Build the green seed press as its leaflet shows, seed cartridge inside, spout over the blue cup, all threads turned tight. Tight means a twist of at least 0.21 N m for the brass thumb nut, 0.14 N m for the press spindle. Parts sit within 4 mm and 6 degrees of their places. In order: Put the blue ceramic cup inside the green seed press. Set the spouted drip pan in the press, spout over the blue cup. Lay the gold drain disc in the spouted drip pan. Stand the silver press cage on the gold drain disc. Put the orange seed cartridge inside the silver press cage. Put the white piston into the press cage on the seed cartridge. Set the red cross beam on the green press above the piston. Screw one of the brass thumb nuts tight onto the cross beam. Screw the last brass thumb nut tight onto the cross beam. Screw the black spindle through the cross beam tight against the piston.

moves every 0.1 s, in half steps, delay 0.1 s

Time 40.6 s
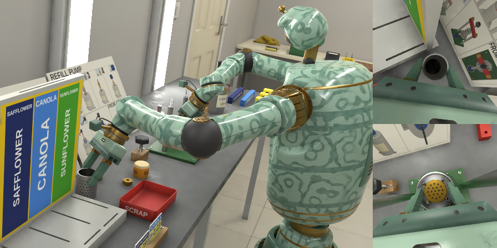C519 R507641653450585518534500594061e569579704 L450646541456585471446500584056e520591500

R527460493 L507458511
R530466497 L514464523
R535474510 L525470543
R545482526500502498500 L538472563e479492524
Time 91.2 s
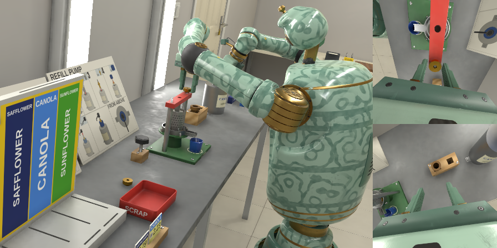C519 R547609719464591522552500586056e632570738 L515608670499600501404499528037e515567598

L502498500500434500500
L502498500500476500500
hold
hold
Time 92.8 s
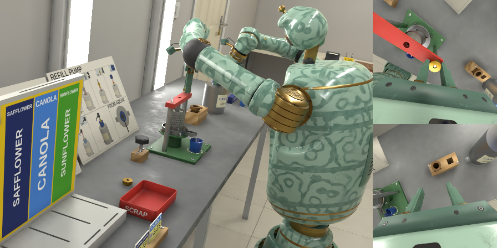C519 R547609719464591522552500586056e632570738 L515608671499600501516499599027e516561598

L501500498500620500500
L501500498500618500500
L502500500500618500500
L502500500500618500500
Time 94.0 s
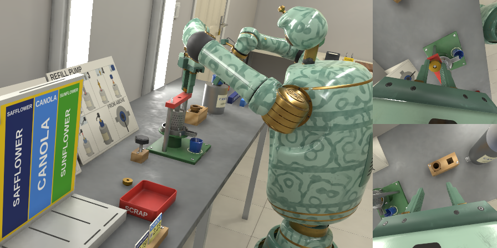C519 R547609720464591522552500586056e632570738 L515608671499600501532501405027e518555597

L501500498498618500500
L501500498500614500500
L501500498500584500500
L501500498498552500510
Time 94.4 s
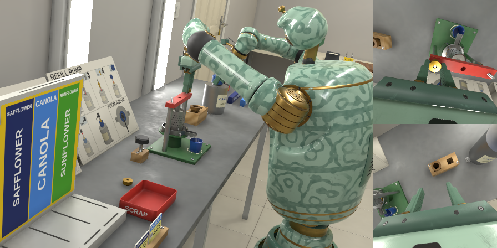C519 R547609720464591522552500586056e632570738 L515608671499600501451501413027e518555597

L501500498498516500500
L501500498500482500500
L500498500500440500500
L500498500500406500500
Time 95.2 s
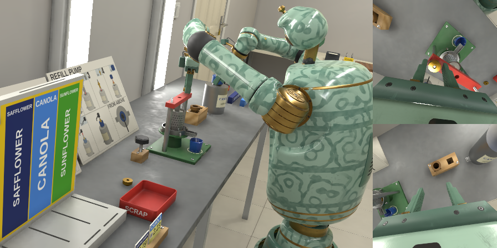C519 R547609719464591522552500586056e632570738 L515608671500600500526500403037e518556598

L500500498500388502500
L500498498500388502500e494512499
L502498500500388500500
L502500500500390500500
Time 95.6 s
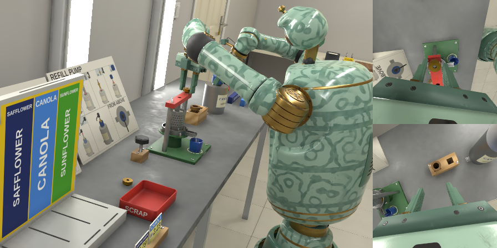C519 R547609719463591522552500586056e632570738 L515608670499600501589501454037e517558598

L500500500500390500500
L500500498500388500500
L500498498500388500500
L502498500500388502500
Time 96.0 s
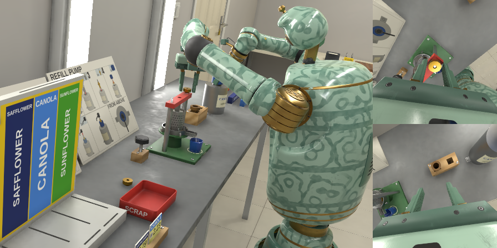C519 R547609719464591522552500586056e632570738 L515609670500600501594500535037e517559598

L502498500500390502500
L502500500500390500500
L500500500500388500500
L502498500500388500500
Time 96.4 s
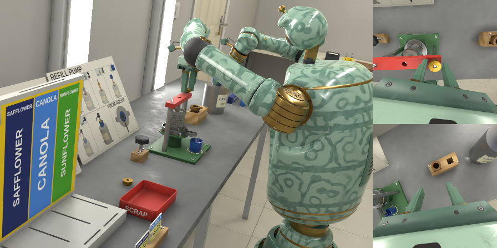C519 R547609719464591522552500586056e632570738 L515608671500600501538499593037e516561598

L501498498500388500500
L500498498500388500500e496514501
L500500500500390500500
L502500500500388500500
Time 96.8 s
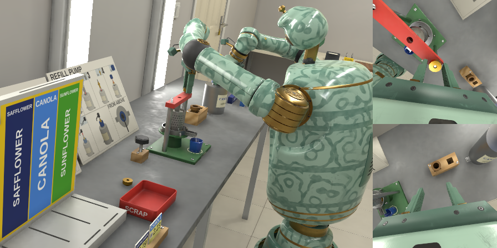C519 R547609719464591522552500586056e632570738 L515608670499600501457499590037e515564598

L502498500500390500500
L500498500500390500500
L502500500500388500500
L502500500500396500500
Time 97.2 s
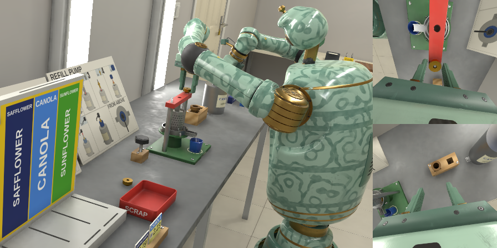C519 R547609719464591522552500586056e632570738 L515608671499600501404499529037e515566598

L501500498500434500500
L500498498500474500500
hold
hold
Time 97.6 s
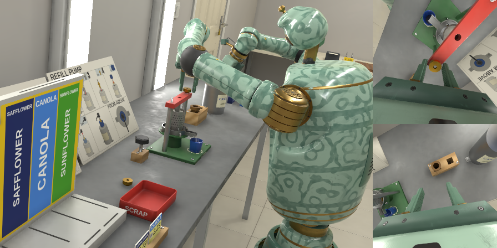C519 R547609719464591522552500586056e632570738 L515608670499600501401499489037e515567598

L502500500500508500484
L502500500500520500500
L502500500500558500500e500500502
L502500500500596500500
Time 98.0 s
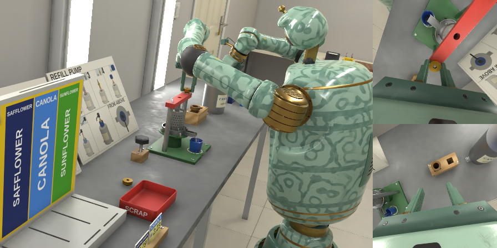C519 R547609719464591522552500586056e632570738 L515608671499600501400499501027e515567598

L502500500500616500500
L502500500500620500490
L502500500498620500500
L501500498498618500500
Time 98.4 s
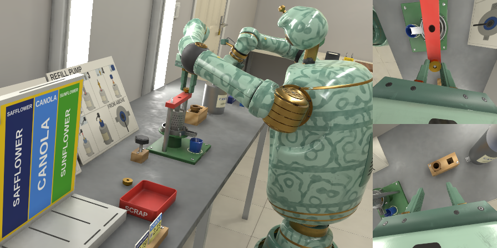C519 R547609719464591522552500586056e632570738 L515608671499600501434499575027e515564598

L502500500500620500500
L502500500500620500500
L502500500500618500500
L502500500500620500500
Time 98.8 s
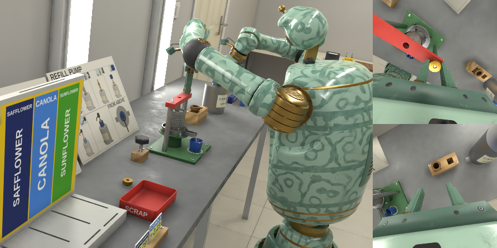C519 R547609719464591522552500586056e632570738 L515608671499600501517499598027e516561598

L502500500500620500500
L502500500500618500500e500500500
L501500498500620500500
L501500498500620500500
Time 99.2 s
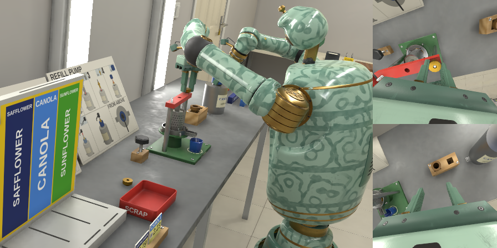C519 R547609719464591522552500586056e632570738 L515608671499600501588500548027e516559597

L502500500500616500500
L502500500500618500500
L502500500500620500500
L502500500500620500500
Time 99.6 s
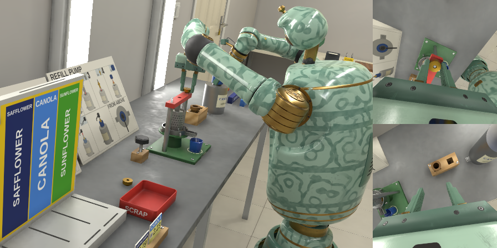C519 R547609719464591522552500586056e632570738 L515609671499600501593501463027e517557597

L501500498500620500500
L501500498500618500500
L501500498500618500500
L502500500500618500500
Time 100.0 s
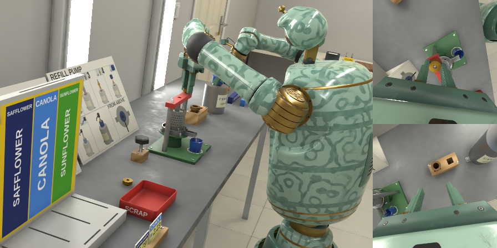C519 R547609720464591522552500586056e632570738 L515609671499600501530501405027e518556597

L502500500500620500500
L501500498500612500500
L501500498500584500500
L501500498500550500510
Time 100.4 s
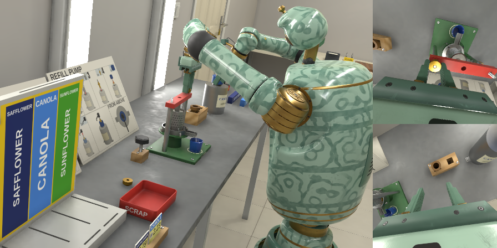C519 R547609720464591522552500586056e632570738 L515609671499600501449500414027e518555597

L501500498500516500500
L502500500500484500500
L500498500500442500500
L500498500500408500500
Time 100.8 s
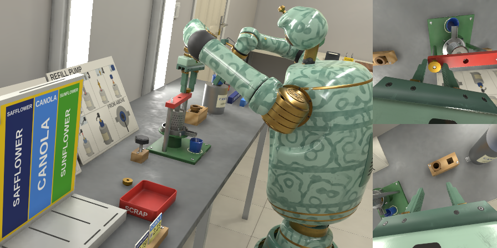C519 R547609719464591522552500586056e632570738 L515609671499600501447500415037e518555598

L500498500500390500500e496510501
L502500500500388500500
L501500498500388500500
L500498498500390500500
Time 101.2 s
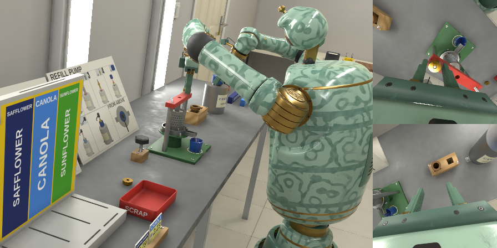C519 R547609719464591522552500586056e632570738 L515609671500600501524501403037e518556597

L500498500500388500500
L502498500498388500500
L502500500499388502500
L502500500500388502500
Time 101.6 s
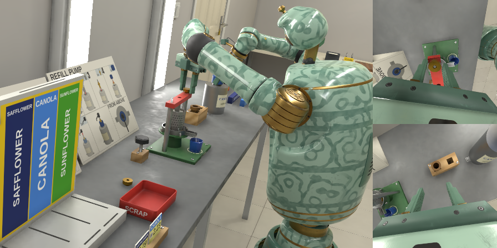C519 R547609719464591522552500586056e632570738 L515609671500600500588500452037e518557598

L502498500500390500500
L500498498500390500500
L500498498500388502500e494512501
L502498500500388502500
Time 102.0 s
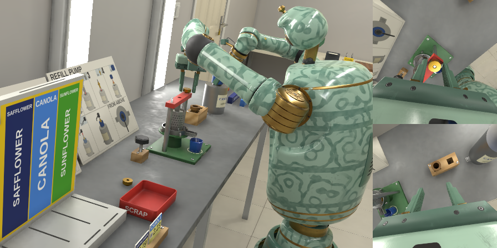C519 R547609719464591522552500586056e632570738 L515609670500600500595500533037e517559598

L502500500500388500500
L500500500500390500500
L500500498500388500500
L501498498500388500500
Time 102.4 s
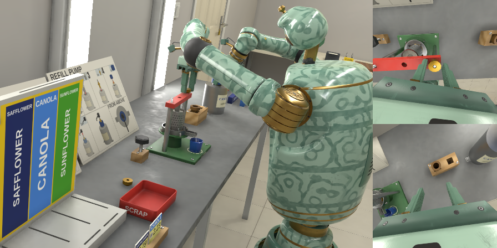C519 R547609719464591522552500586056e632570738 L515609671500600501540500592037e516561598

L500498500500390500500
L500498500500390500500
L502500500498388500500
L501500498498388500500e497518503
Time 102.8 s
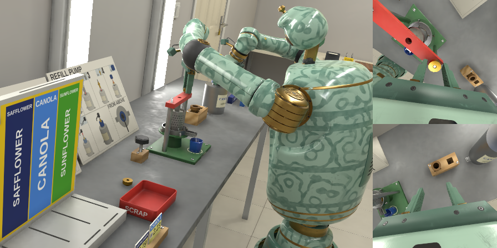C519 R547609719464591522552500586056e632570738 L515609671500600501459499591037e516563598

L502498500500390500500
L500500500500388502500
L500500500500388502500
L502498500500396500500
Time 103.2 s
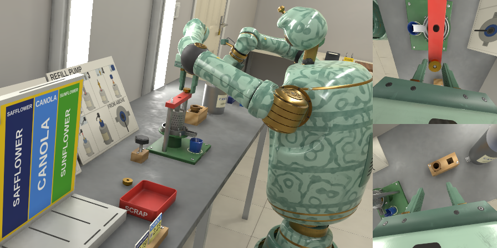C519 R547609719464591522552500586056e632570738 L515609671499600501405499531037e515566598

L501498498500434500500
hold
hold
hold
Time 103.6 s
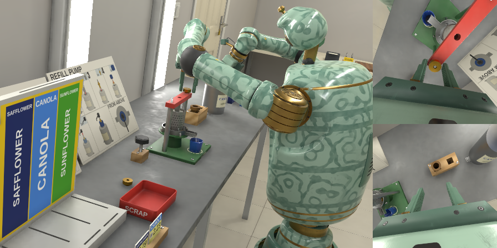C519 R547609719464591522552500586056e632570738 L515609670499600501400499491037e515567599

L500500500500506500484
L500500500500518500500
L502498500500558500500
L502498500500596500500
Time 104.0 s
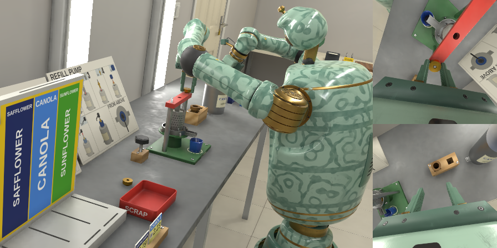C519 R547609719464591522552500586056e632570738 L515609671499600501400499503027e515566598

L502498500500614500500
L502498500500618500500
L502498500500620500490
L502498500500618500500
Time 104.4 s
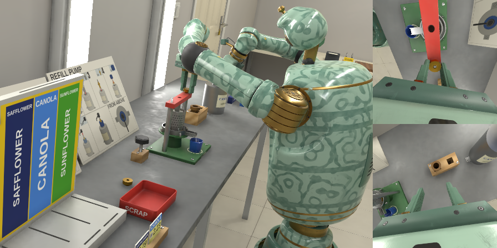C519 R547609719464591522552500586056e632570738 L515609671499600501436499577027e515563598

L502498500500618500500
L502498500500620500500
L502498500500618500500
L502500500500620500500
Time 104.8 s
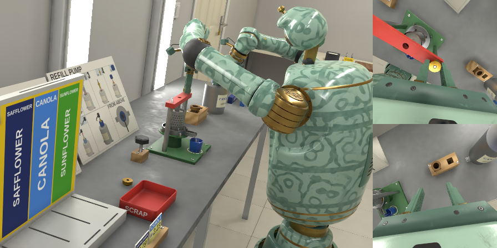C519 R547609719464591522552500586056e632570738 L515609671499600501518499598027e516560598

L502500500500618500500
L502500500500618500500e502496500
L502500500500618500500
L502500500500620500500
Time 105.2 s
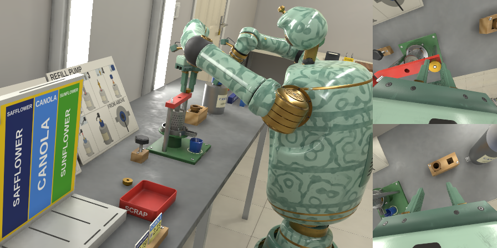C519 R547609719464591522552500586056e632570738 L515609671499600501588500548027e517559598

L502500500500618500500
L502500500500618500500
L502500500500620500500
L502500500500618500500
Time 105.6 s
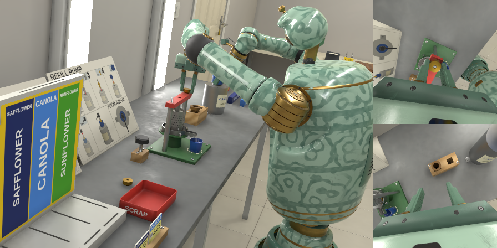C519 R547609719464591522552500586056e632570738 L515609671499600501593501463027e518557598

L502500500500620500500
L502500500500620500500
L502500500500618500500
L502500500500616500500
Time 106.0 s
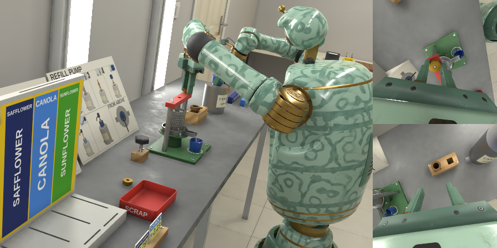C519 R547609719464591522552500586056e632570738 L515609671499600501530501405027e518556598

L502500500500618500500
L501500498500612500500
L501500498500586500500
L502500500500550500510
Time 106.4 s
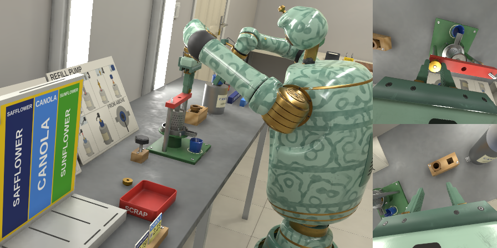C519 R547609720464591522552500586056e632570738 L515609671499600501450500414027e518555597

L502500500500516500500
L501498498500484500500e496508499
L500498498500440500500
L500500500500406500500
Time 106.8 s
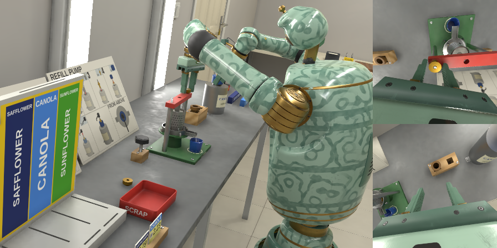C519 R547609719463591522552500586056e632570738 L515609671499600501447500415037e518556597

L500498500500390500500
L500498500500386500500
L500498498500388500500
L501500498500388500500
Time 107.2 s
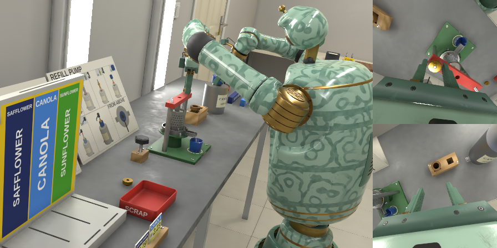C519 R547609719464591522552500586056e632570738 L515609671499600501525501403037e518556598

L502500500500386500500
L502498500500386500500
L500498500500388500500
L500498500500388502500
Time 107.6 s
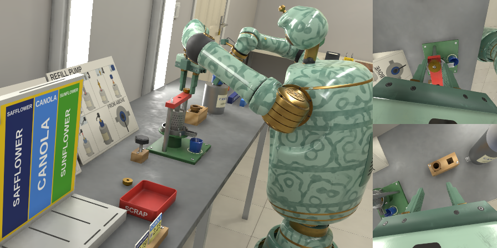C519 R547609719464591522552500586056e632570738 L515609671500600501589500454037e517557598

L502498500499388502500
L501500498500388500500
L501500498500388500500e493514498
L500498500500388500500
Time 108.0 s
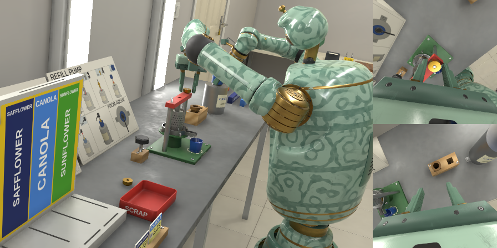C519 R547609720463591522552500586056e632570738 L515609671500600501594500535037e517559598

L500498500500386500500
L502498500500390500500
L501500498500388500500
L500500500500386500500
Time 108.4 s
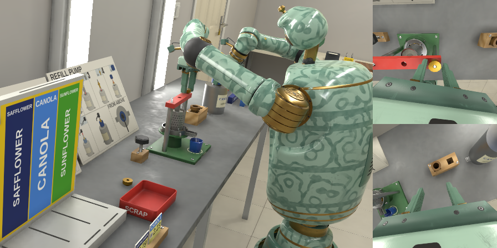C519 R547609719463591522552500586056e632570738 L515609671500600501536499593037e516561598

L500500500498388500500
L502498500498388500500
L502498500500388502500
L501500498500396500500
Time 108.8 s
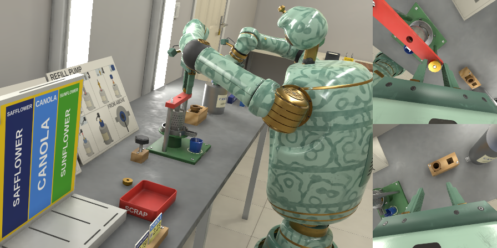C519 R547609720464591522552500586056e632570738 L515609671500600501454499589037e516563598

L500500498500434500500e496514501
hold
L502498500500496500500
hold
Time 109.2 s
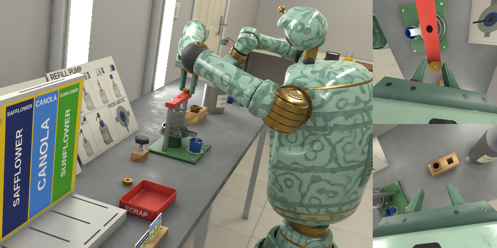C519 R547609719464591522552500586056e632570738 L515609671499600501423499564037e515565598

hold
L500500500500508500484
L500500500500520500500
L502500500500556500500
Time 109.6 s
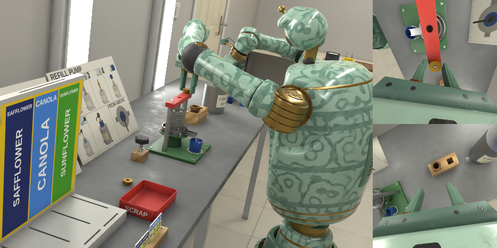C519 R547609719464591522552500586056e632570738 L515609671500600501426499567028e515564598

L501500498500592500500
L501500498500610500500
L500500498500614500490
L500500498500616500500
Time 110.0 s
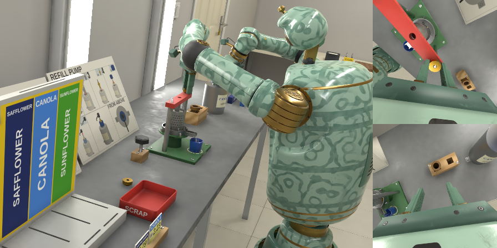C519 R547609720464591522552500586056e632570738 L515609671500600501484499599027e516562598

L500500500500616500500
L500500500500614500500
L500500500500614500500
L500500500500614500500
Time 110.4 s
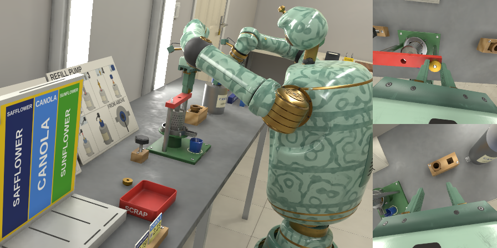C519 R547609719464591522552500586056e632570738 L515609670499600500564500577027e517559598

L500500500500616500500
L500500500500616500500
L502500500500616500500
L502500500500616500500
